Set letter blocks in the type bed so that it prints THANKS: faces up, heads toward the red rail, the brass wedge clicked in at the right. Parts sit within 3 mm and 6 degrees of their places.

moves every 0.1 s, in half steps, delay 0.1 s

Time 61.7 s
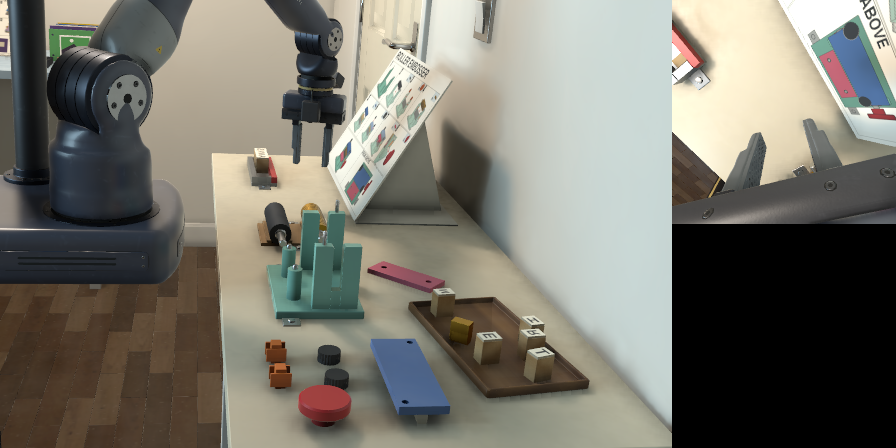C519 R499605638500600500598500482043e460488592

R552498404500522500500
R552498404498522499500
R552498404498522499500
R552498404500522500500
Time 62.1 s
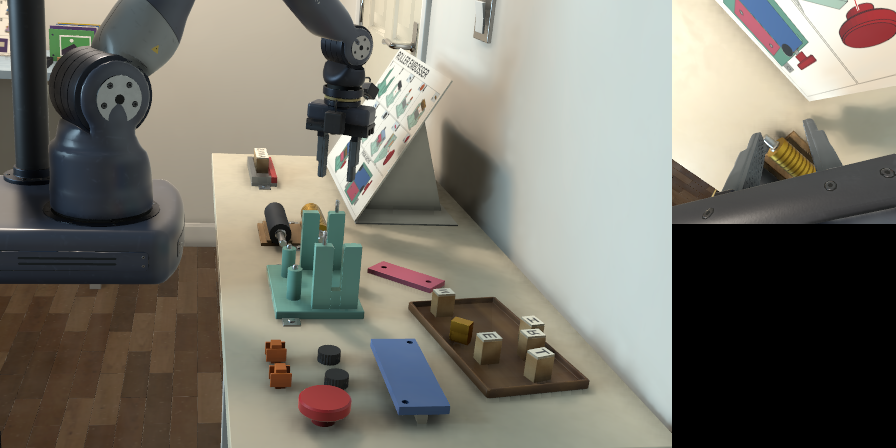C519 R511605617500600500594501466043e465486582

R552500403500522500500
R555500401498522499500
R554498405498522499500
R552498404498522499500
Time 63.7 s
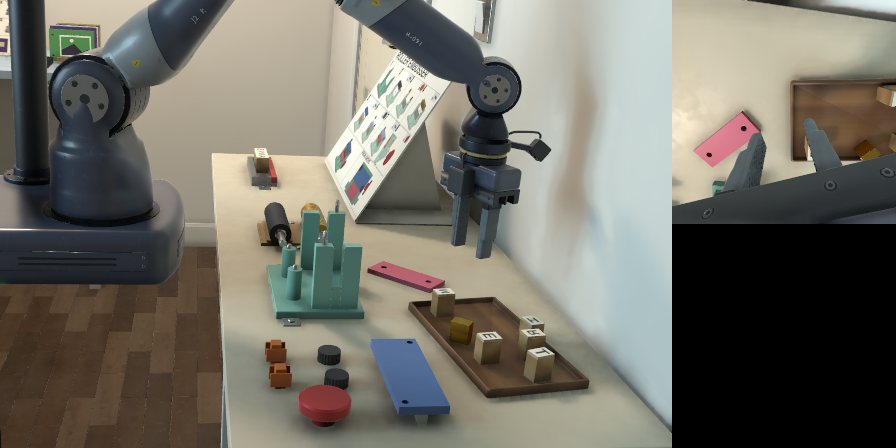C519 R558605533499600500552501414043e490498542

R550506408500520500500
R546510413498518499500
R540516421498514499500
R534522438498508499500
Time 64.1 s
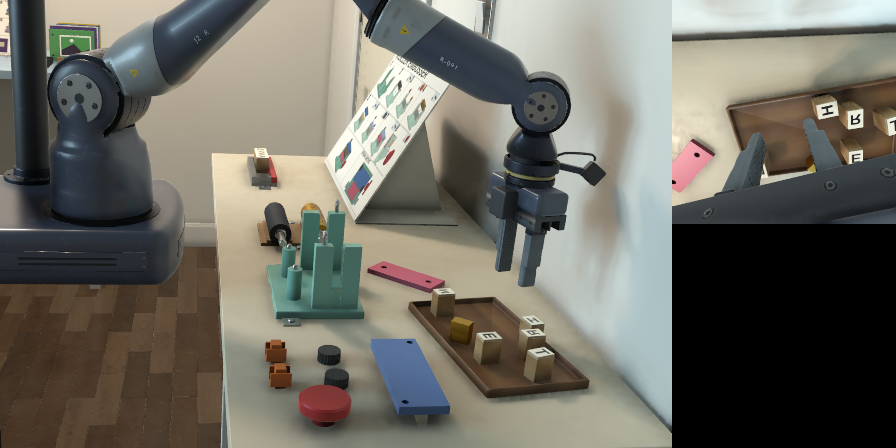C519 R569607513499600500538501407043e497509532

R521524463
R510522480
R503512493501500498500
R499504497
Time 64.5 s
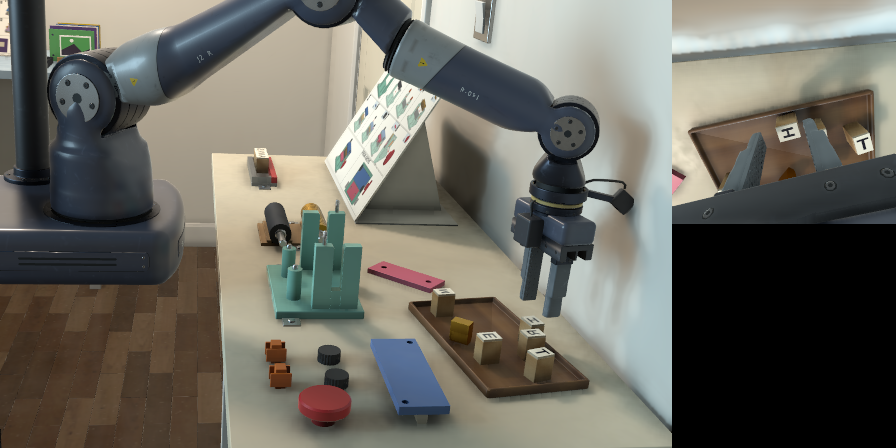C519 R575612504499600500535500406043e501518527

hold
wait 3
R497498501
R497498503
hold
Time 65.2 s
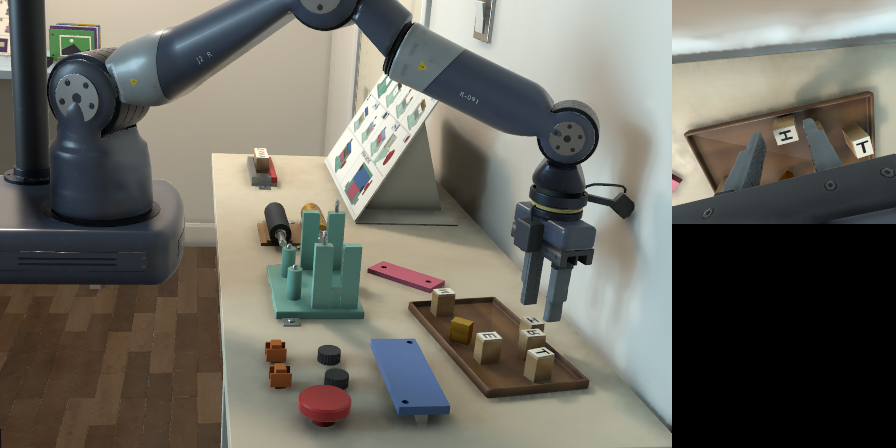C519 R575613503500600500534500406043e501519526

hold
hold
R498514499
R499530497
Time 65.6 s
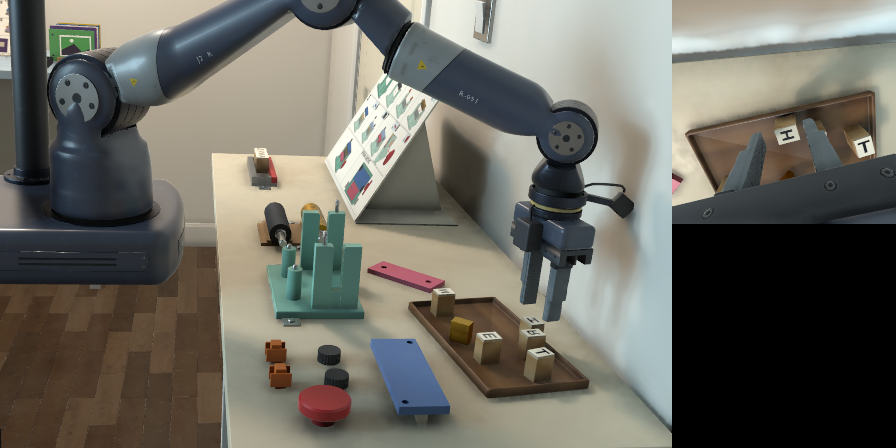C519 R575613504500600500534500406043e501519526

R499532497
R498524499
R497512501
hold
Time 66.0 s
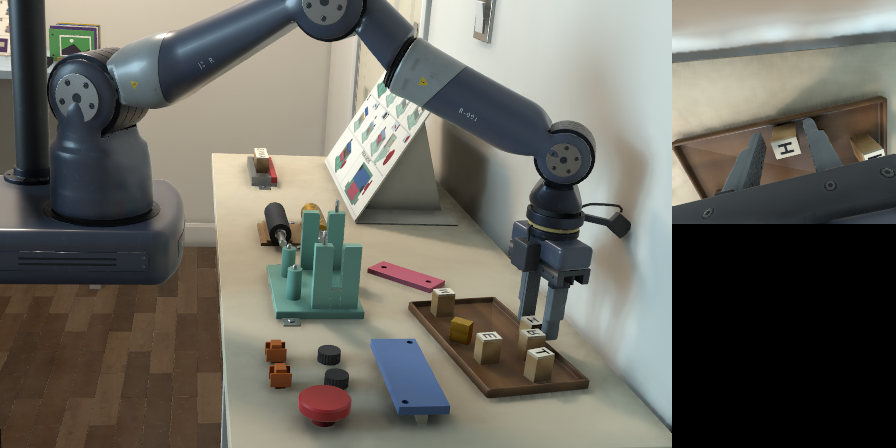C519 R574620503500600500534500406043e503522526

hold
R498498499500500500460
R498498499500500500460
R498498499500500500460
hold
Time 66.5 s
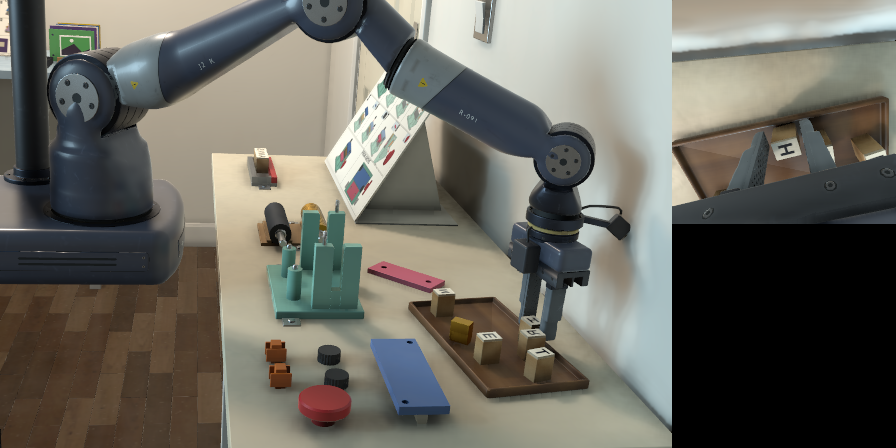C519 R575620503500600500534500406032e503522526

hold
hold
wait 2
R497476501
R497452503
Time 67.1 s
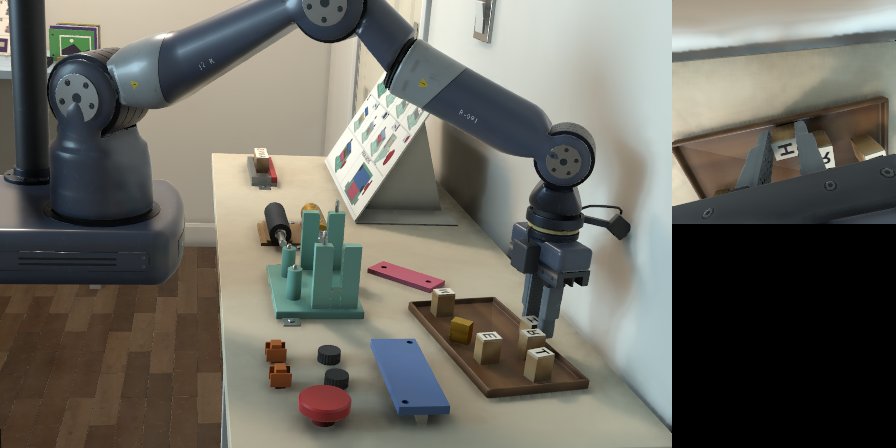C519 R575620503500600500534500406025e503522526

R490430513500502500500
R481424531500504500500
R465438559500508500500
R452460582500514500500
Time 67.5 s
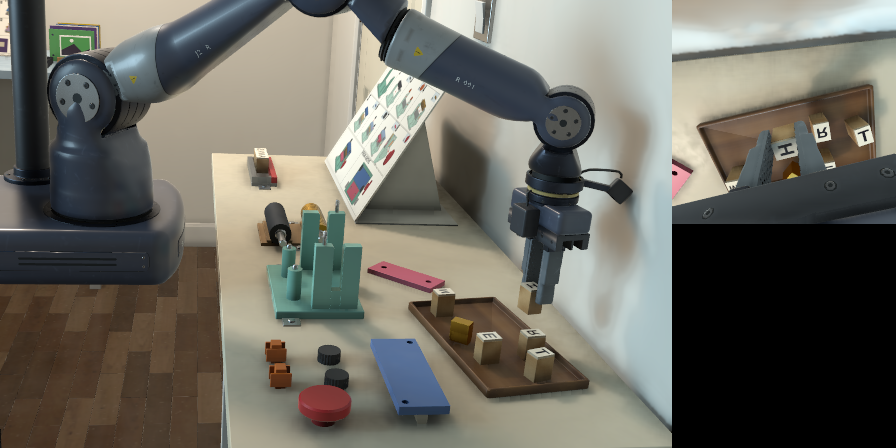C519 R573607506500600500533500406025e499513528

R445478594500522500500
R445488594499528502500
R444494596501530503500
R442496595502530501500
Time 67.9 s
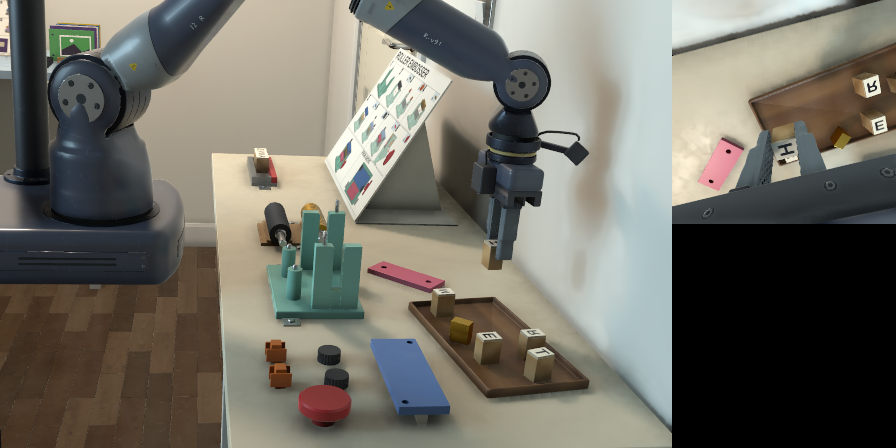C519 R562601526500600499518499402025e490499539

R442498595500530500500
R443498593500528500500
R445498592502528501500
R445498592502530501500
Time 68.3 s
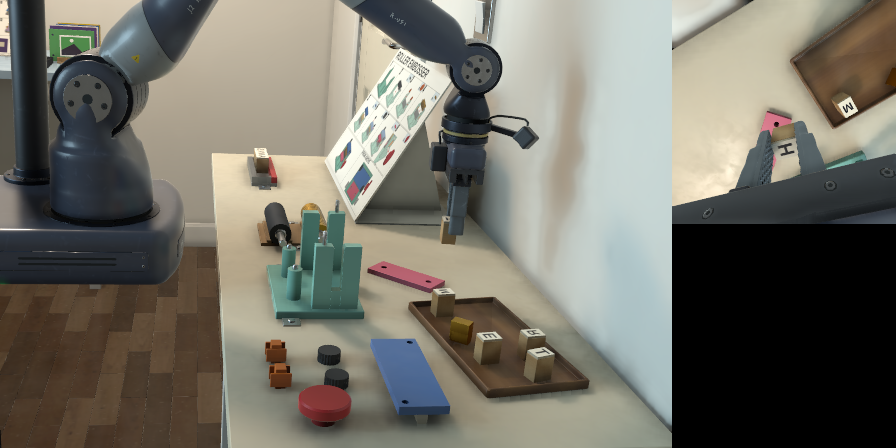C519 R550601547500600499496499400025e483491549

R445500594502530501500
R445498592500528500500
R445498594500530500500
R442498595502530501500
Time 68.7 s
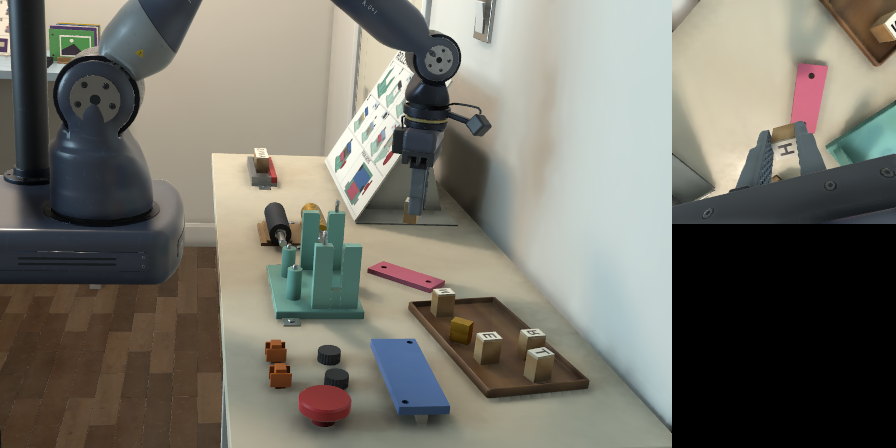C519 R538601567500600499474500403025e476486558

R443498593502530501500
R443498593502530501500
R445498592502528501500
R445500594500530500500
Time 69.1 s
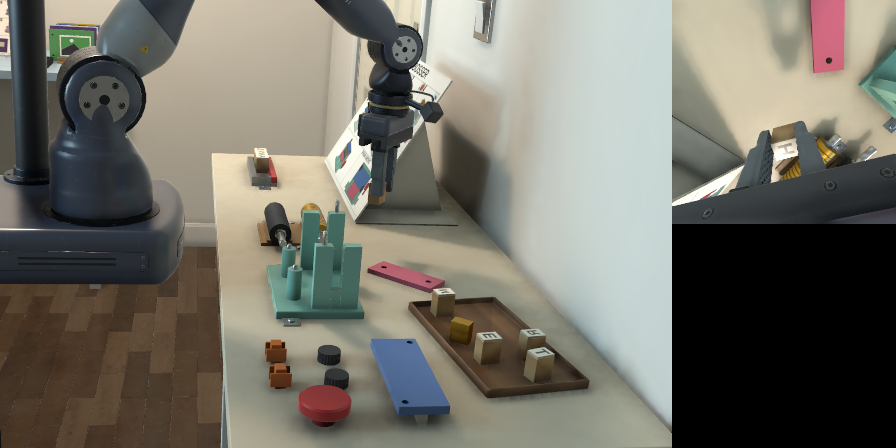C519 R526601588500600500453500412025e469483567

R445500594500530500500
R445498592502530501500
R445498594502530501500
R445498592502530501500
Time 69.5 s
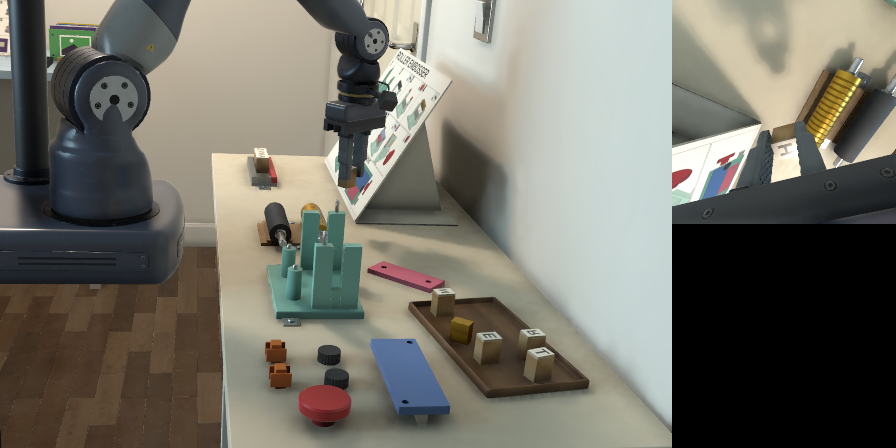C519 R514601609500600499434500425025e464483576

R445500592502530501500
R445500592500528500500
R445498594500530500500
R445498592502530501500
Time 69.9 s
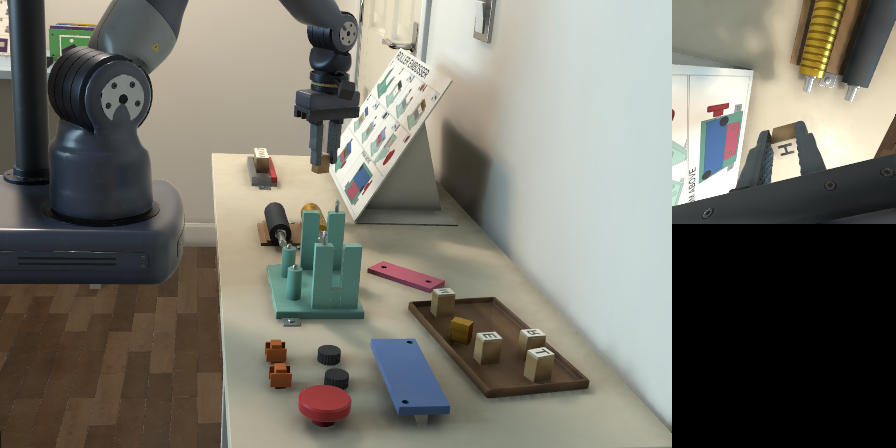C519 R502601630500600499419500441025e459484586

R446500590502528501500
R446498590502528501500
R445500592502530501500
R446502590500530500500
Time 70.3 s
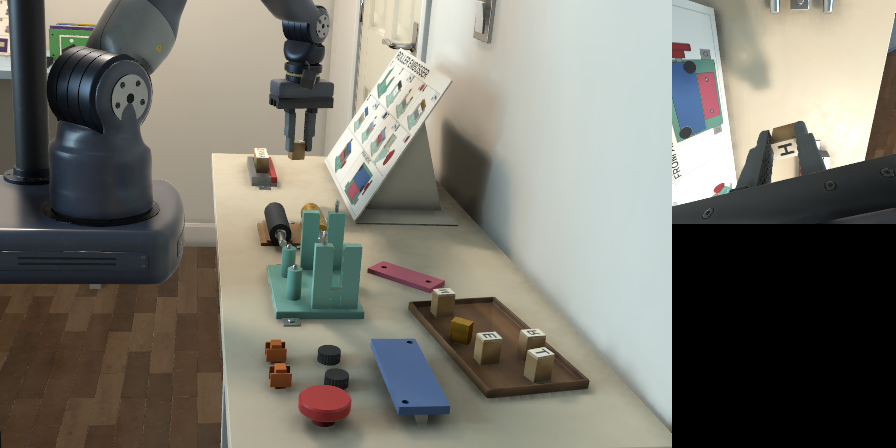C519 R490601651500600500408500461025e454488597

R447508589501528498500
R448512585503524499500
R456518571502518501500
R466524557502512501500
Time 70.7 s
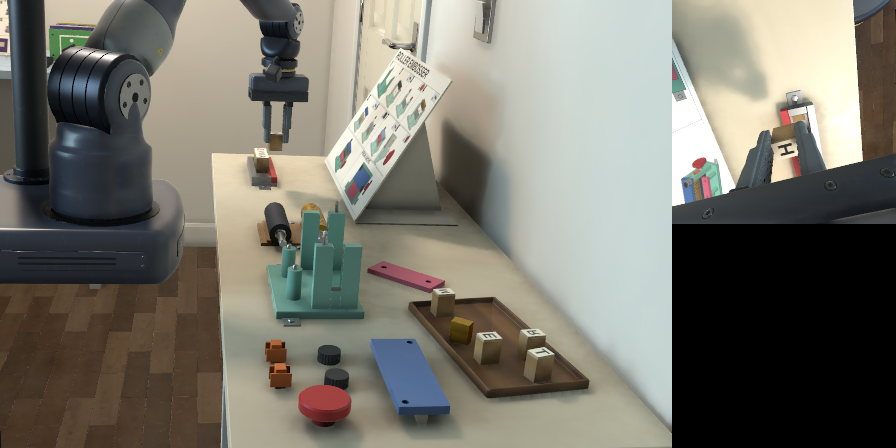C519 R479603670501600500402500481025e450495608

R479528537
R489526517
R496514505500500500500
hold
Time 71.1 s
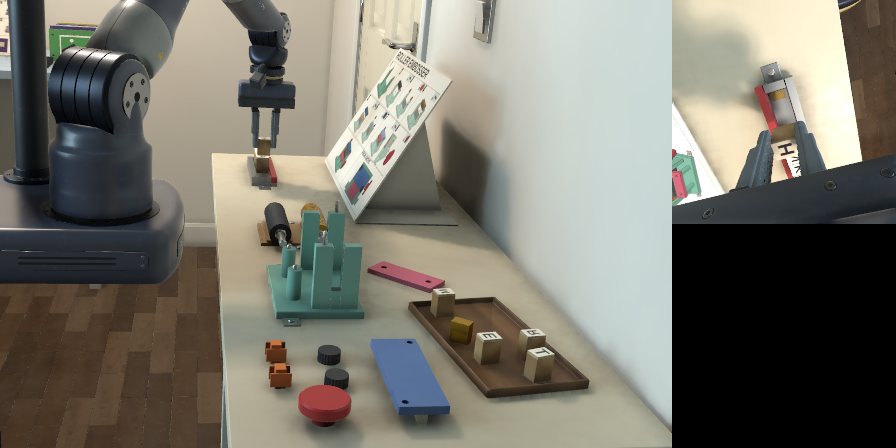C519 R473609679500600500401500486025e448501615

hold
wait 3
R502500496
R502500494
hold
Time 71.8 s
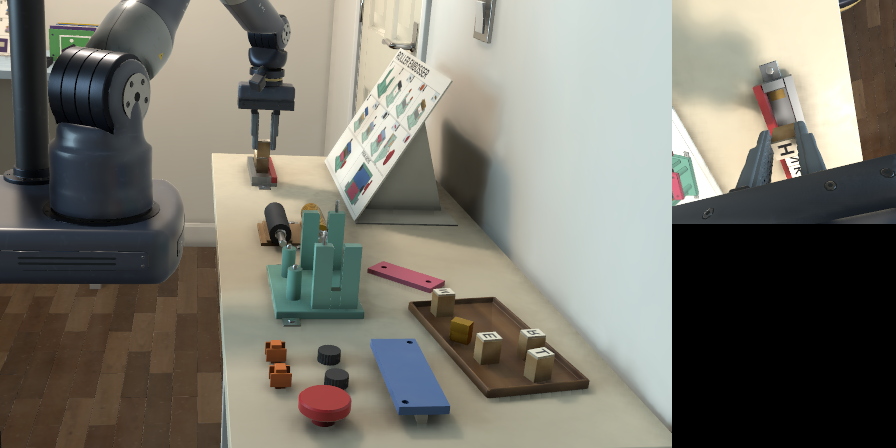C519 R473609680500600500401500486025e448502615

hold
hold
R497514501
R497530501
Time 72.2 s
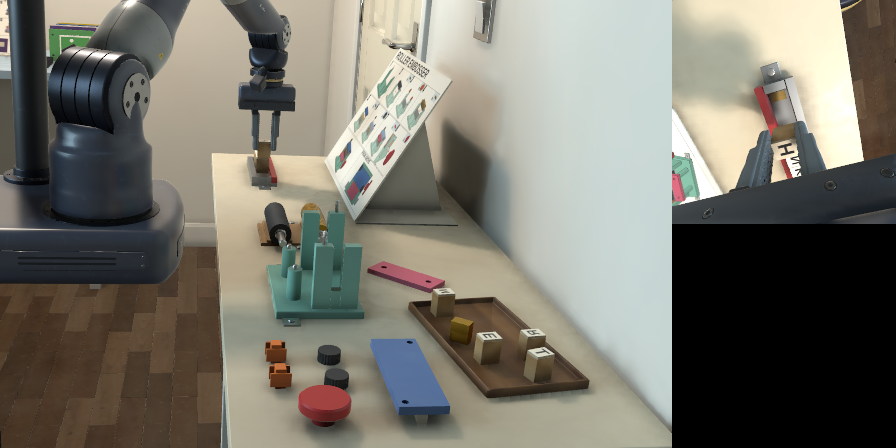C519 R474609679500600500401500486025e448501615

R498532499
R499524497
R499518497
R500516500
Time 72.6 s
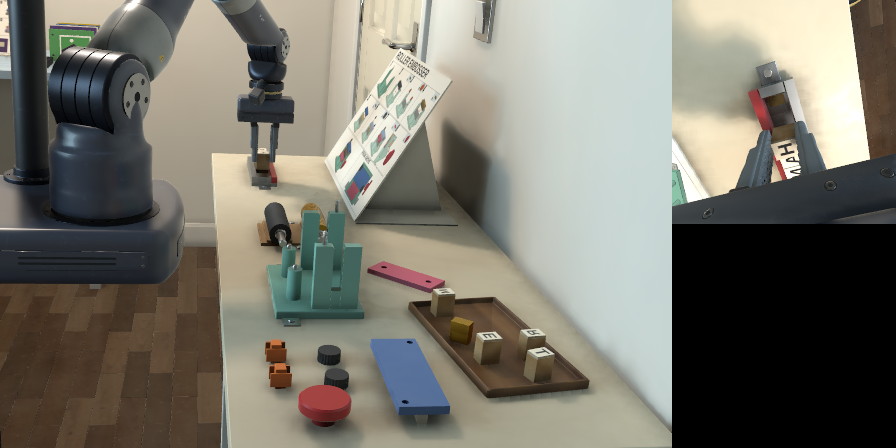C519 R473616680500600500401500486025e449505618

R499512502
R498510506
hold
hold
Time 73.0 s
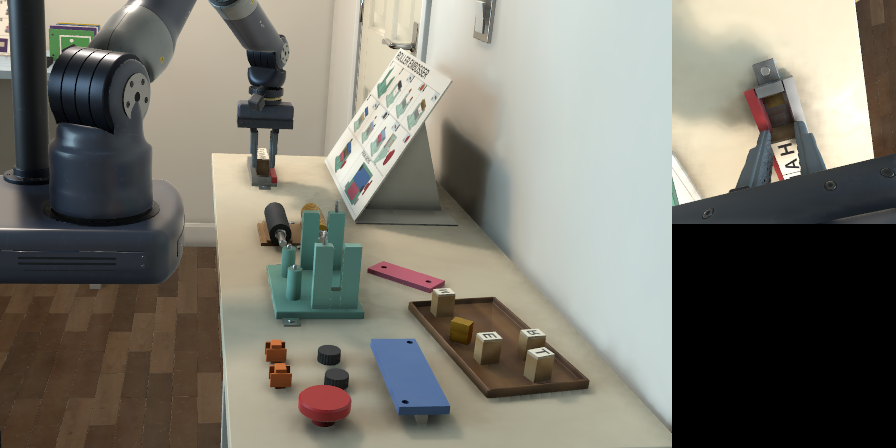C519 R473619680500600500401500486025e450507619

hold
R500498500500500500515
hold
hold
hold
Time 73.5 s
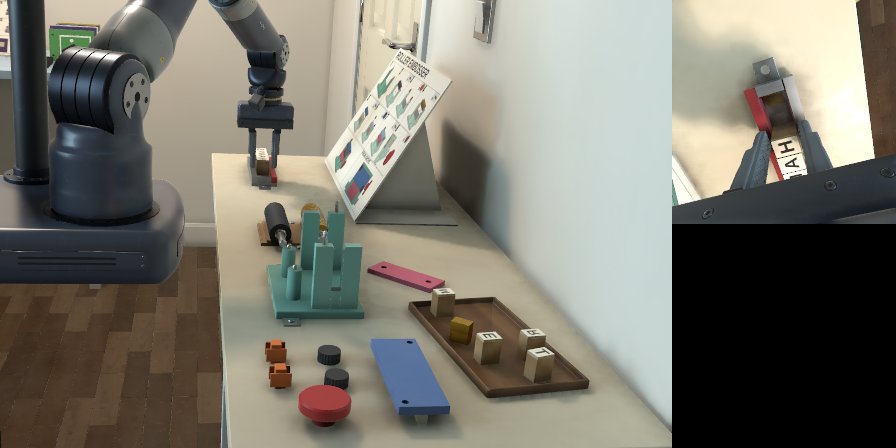C519 R473619681500600499401500486037e450507619

hold
hold
R499476497
R501454492
R514446465502498501503
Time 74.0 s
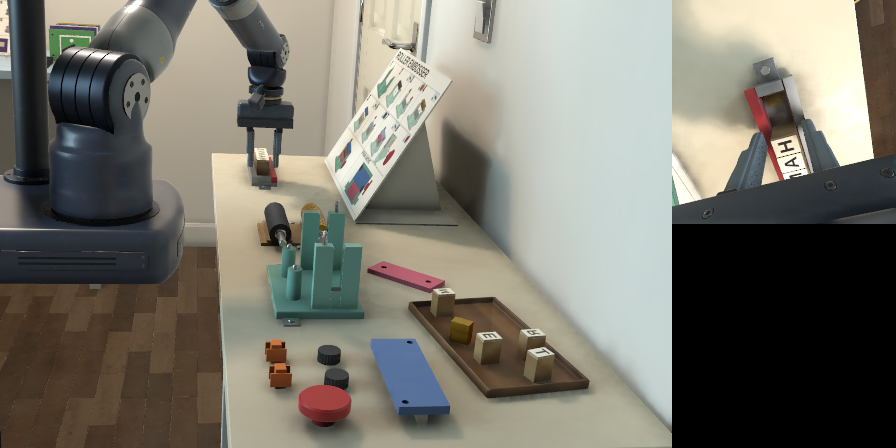C519 R473617681500600500401500486040e449506619

R531448435
R543462414500498500500
R545478404
R546488402500496500500
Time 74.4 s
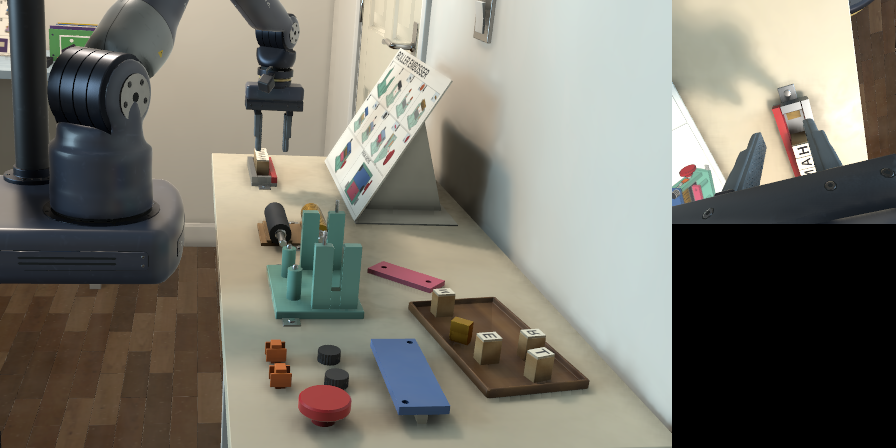C519 R479607668500600500401500485043e451496608

R547494400500494500500
R550498397498494499500
R550498397498496499500
R548498398500496500500
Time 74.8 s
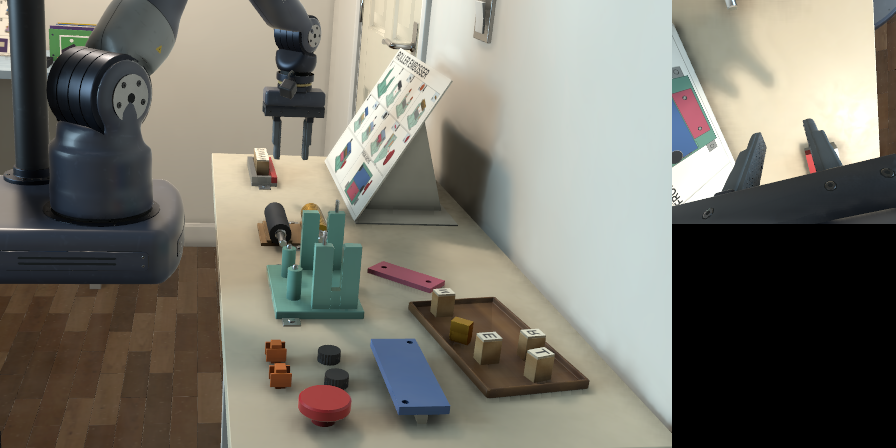C519 R489605647500600500402500481043e455488596

R546498402500496500500
R546498402498496499500
R547498400498494499500
R548500397
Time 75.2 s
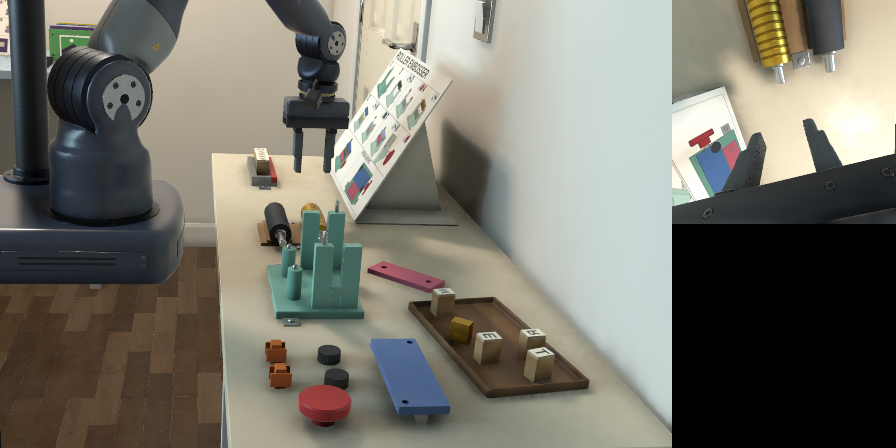C519 R500605626500600500402500478043e459484585

R548500397500496500500
R547498400498496499500
R550498399498494499500
R549498401
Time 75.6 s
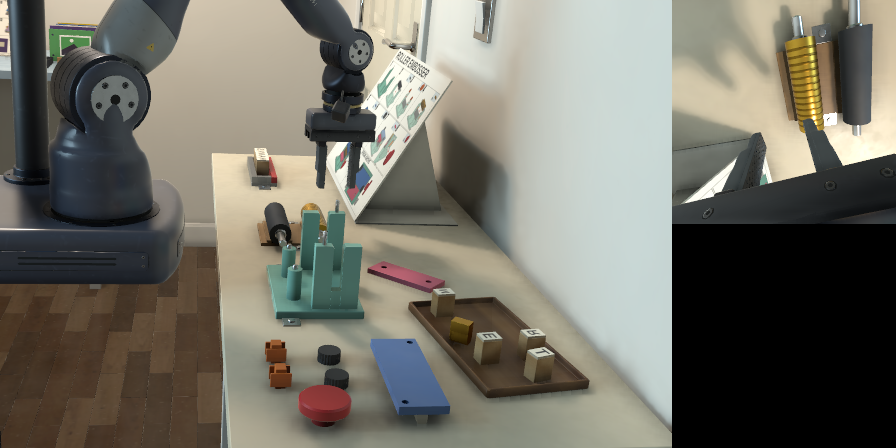C519 R511605603500600500403500475043e464482575

R548500398500496500500
R546500402501494498500
R550498399
R550498397498496499500
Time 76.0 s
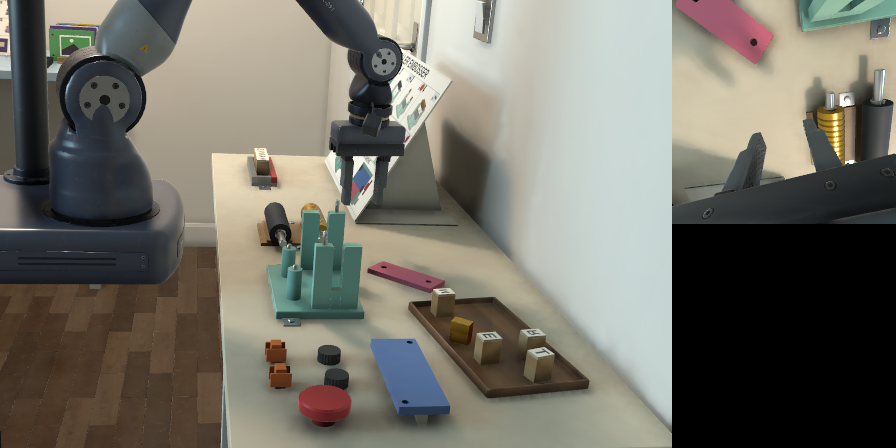C519 R521605582500600501404500471043e469483565

R548500398498494499500
R546500402
R549498401498496499500
R546500402498494499500
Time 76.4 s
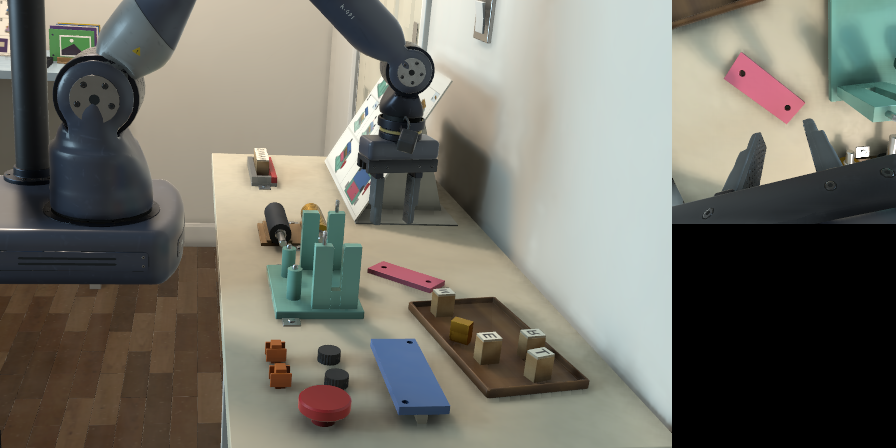C519 R532605560500600501405500468043e474485554

R547500400
R547500400500496500500
R548498403500496500500
R548498398498496499500
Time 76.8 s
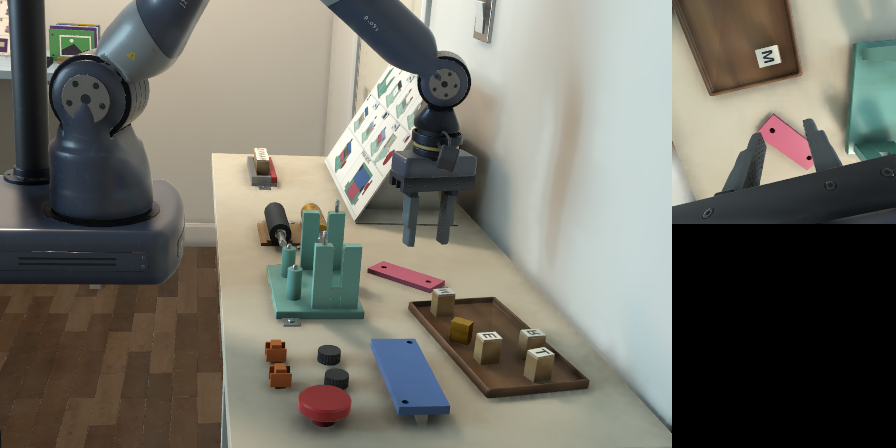C519 R542605538500600501407500464043e481489544

R546500402498494499500
R546500402
R547500400498496499500
R547500400498494499500
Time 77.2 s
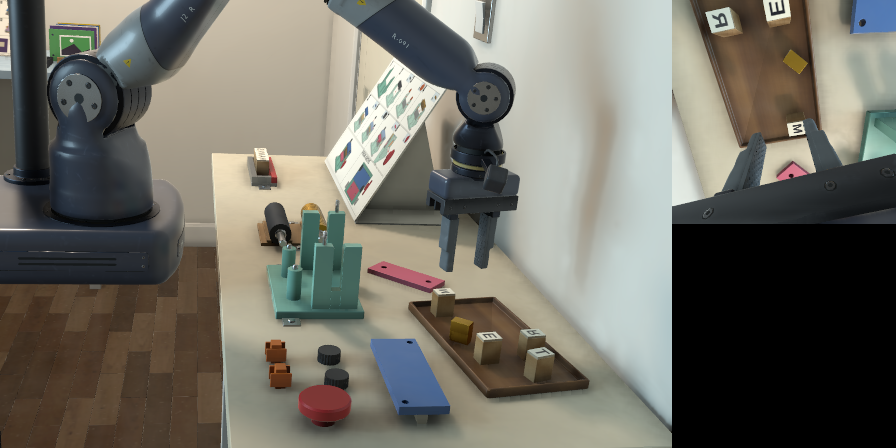C519 R553605516500600500408500461043e487497534

R546502402
R545506404501496498500
R545510406501496498500
R536516422
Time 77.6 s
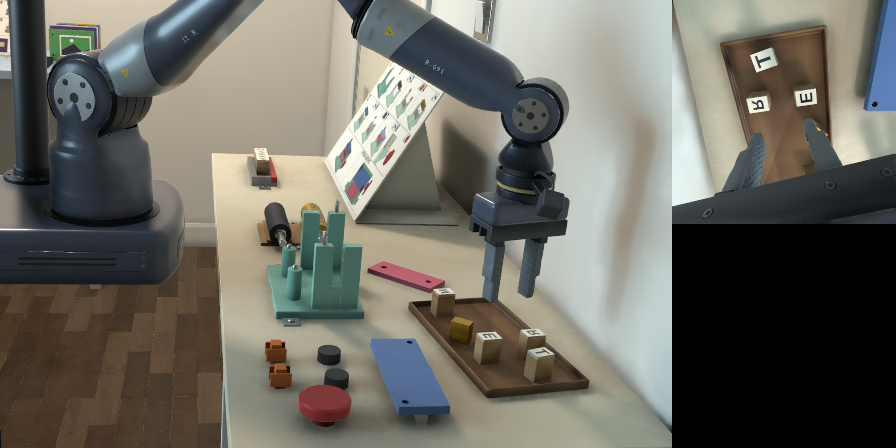C519 R563606494500600501409500458043e494509522

R527522438498498499500
R518524460
R509522478
R504514491
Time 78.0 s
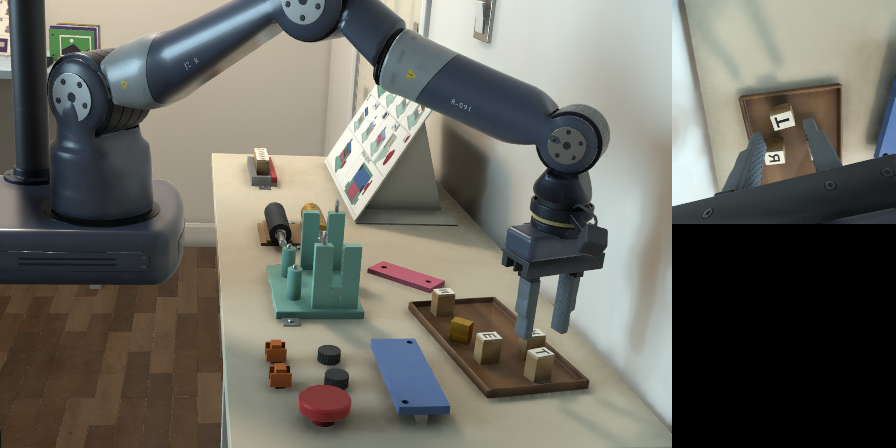C519 R570611481500600500410500456043e499522515

hold
hold
hold
hold
hold
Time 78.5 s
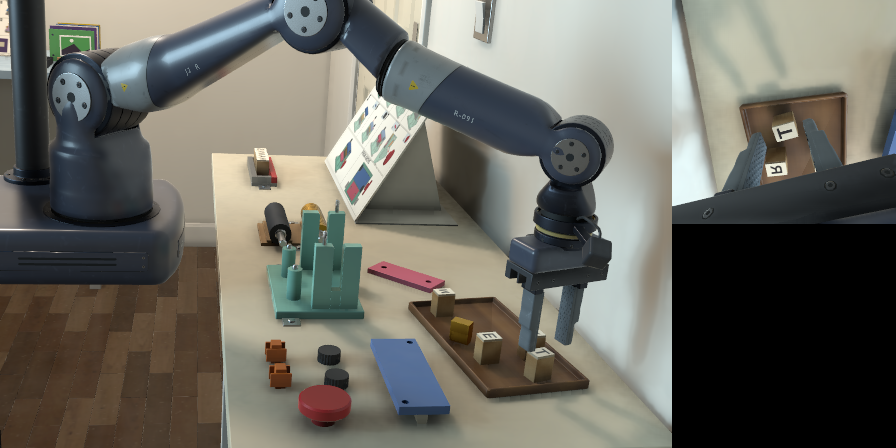C519 R571613479500600500410500456043e499524514

R496498505
hold
hold
hold
R497514501
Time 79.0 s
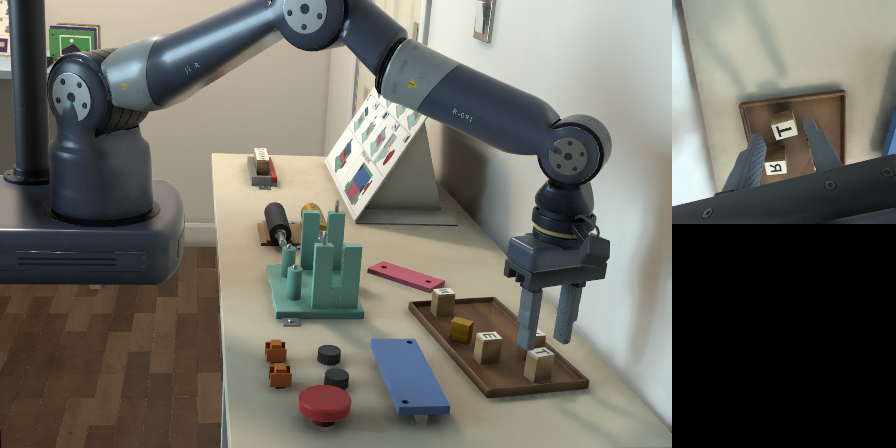C519 R570613480500600500410500456043e499524514

R497530501
R497532501
R497522501
R497512501
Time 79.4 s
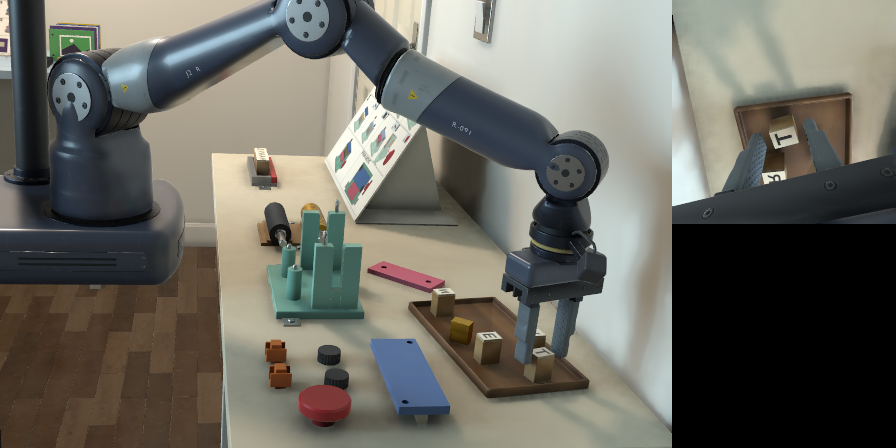C519 R570618480500600500410500456043e500526514

hold
hold
hold
R497498501500500500460
R497498501500500500460
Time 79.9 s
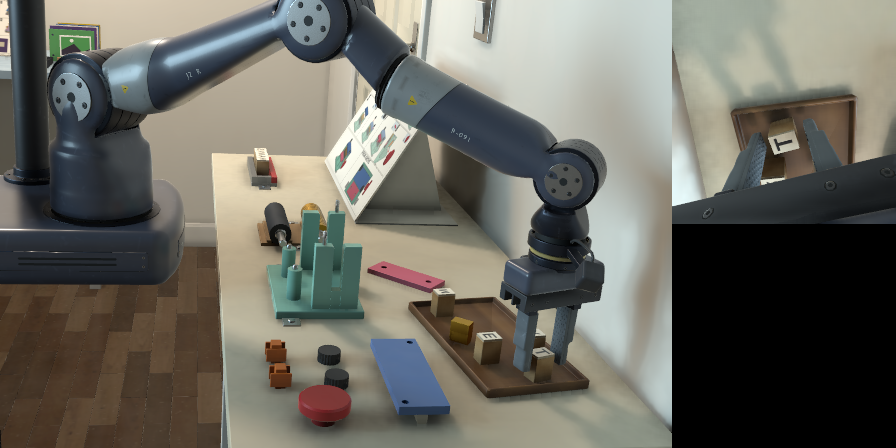C519 R570620480500600500410500456043e500527514

R498498499500500500462
hold
hold
hold
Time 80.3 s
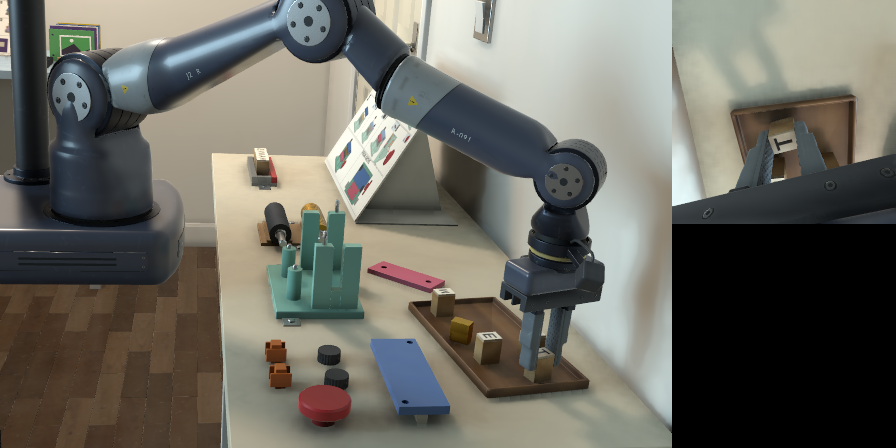C519 R570620480500600500410500456025e500527514

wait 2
R499476502
R498450504
R491428518
R479422535
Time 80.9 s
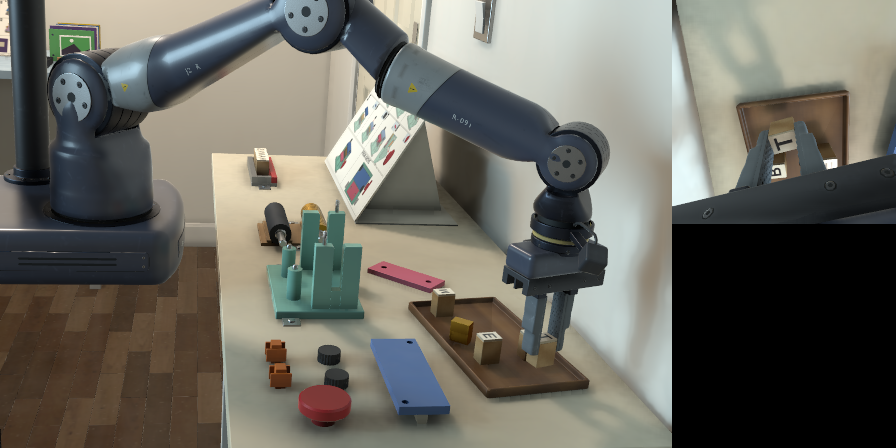C519 R570613480500600500410500456025e500524514

R466436562500502500500
R457462584
R451478599500504500500
R448488602500506500500
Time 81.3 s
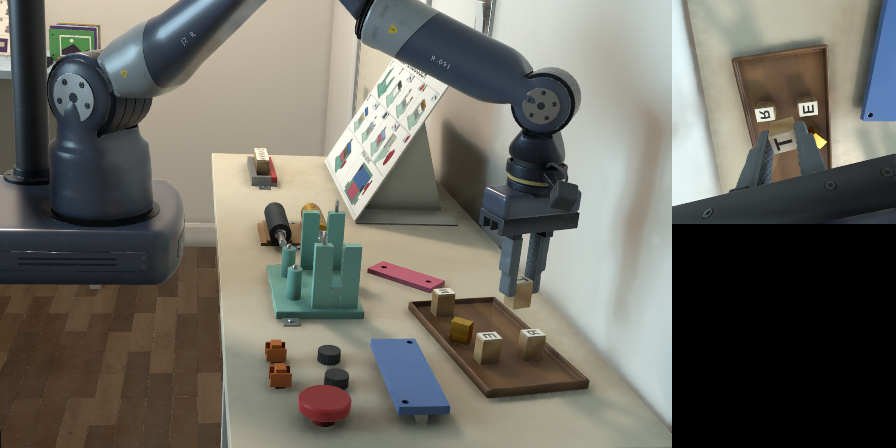C519 R563601495500600500410500457025e493508522

R449494600
R449496598502504501500
R449498598502506501500
R449498598502506501500
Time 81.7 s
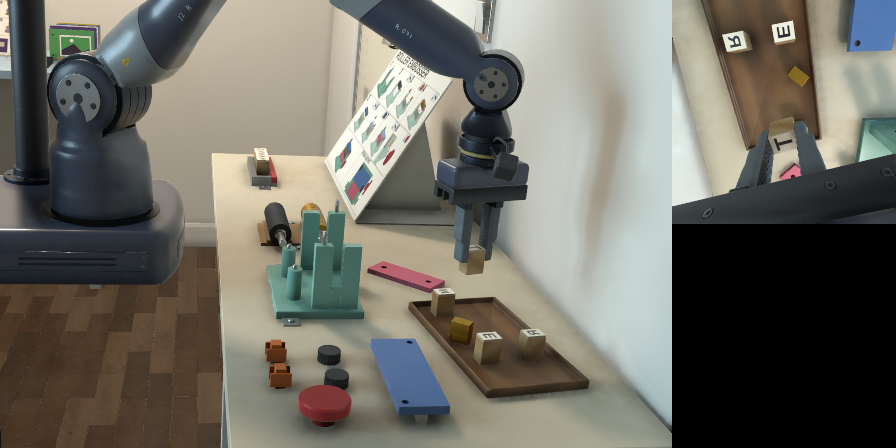C519 R552601517501600500408500461025e485495534

R449498598500504500500
R449498598500504500500
R449498598502506501500
R449500600502506501500
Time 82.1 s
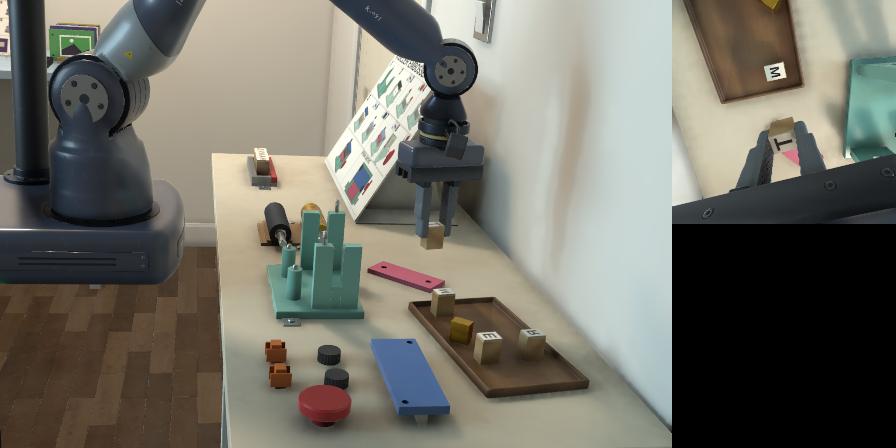C519 R541601539501600500407500464025e478487544

R449500598
R451498599502504501500
R450498601502506501500
R450498596500506500500
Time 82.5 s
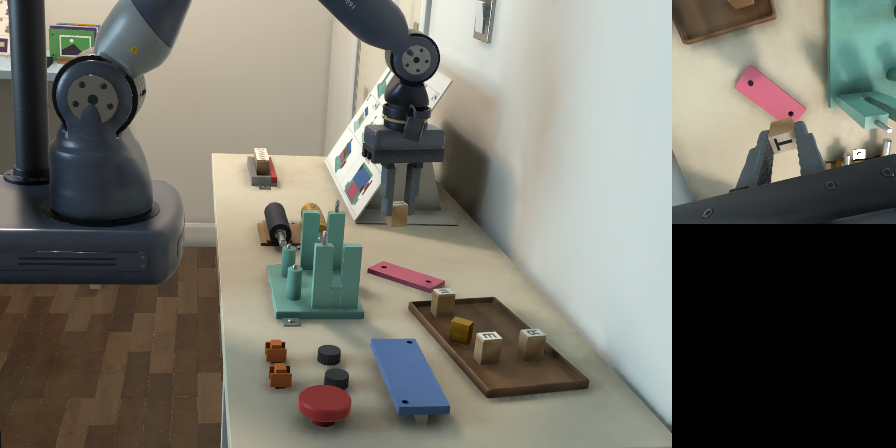C519 R530601561500600500405500468025e471483554

R450498596500504500500
R449500598502504501500
R450500601502504501500
R450498601502506501500
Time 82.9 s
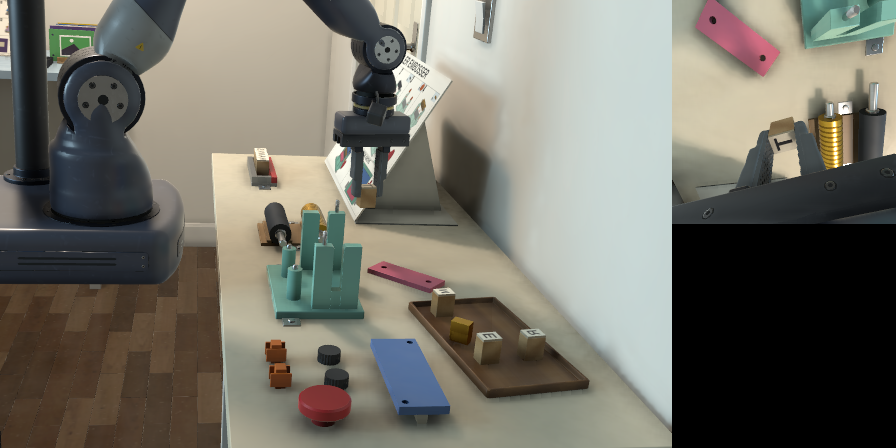C519 R520601583501600500404500471025e465480563

R449498598
R450500596502504501500
R451500599502506501500
R452498597
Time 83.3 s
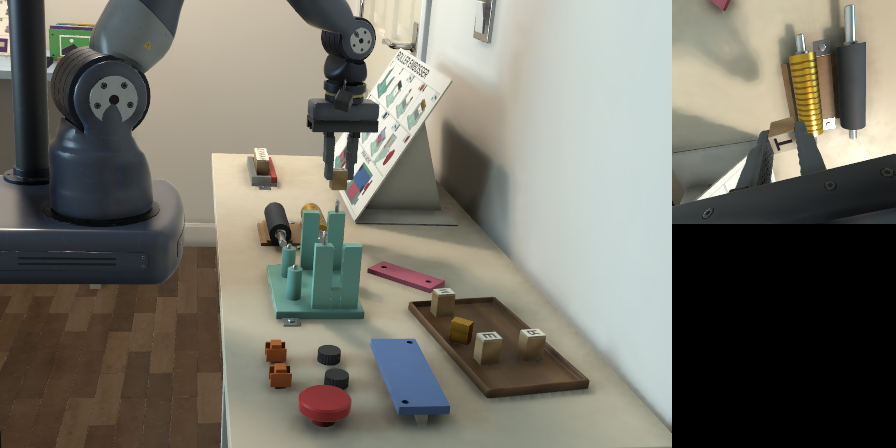C519 R509601605501600500403500475025e461480573

R451498599500504500500
R449500598500506500500
R451500599502506501500
R452498597502504501500
